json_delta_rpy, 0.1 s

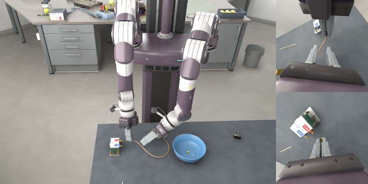R 411 -165 46, 25 9 -96, -91 37 -20, 7. L 436 -93 56, 19 -73 -66, -85 22 -48, 30. Base. Camera 1167 -94 873, -81 -4 -59, -5 100 1

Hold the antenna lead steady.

{"right": {"grip": 0.05}, "left": {"position": {"x": 2.3, "y": -6.1, "z": -5.1}, "rotation": {"roll": 0.1, "pitch": -0.1, "yaw": -0.3}}}
